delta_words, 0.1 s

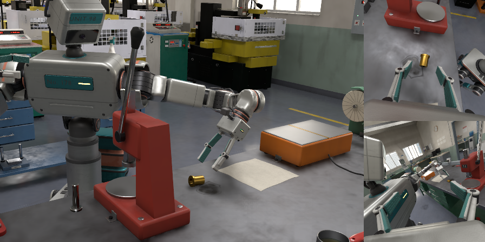R -554 257 1496, 98 10 15, 13 19 -97, 144. L 113 551 1370, -55 76 -33, -51 0 86, 76. Camera 1493, 1 28 96, 100 -3 0

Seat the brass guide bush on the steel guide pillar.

R right 0 open 1 L down 4
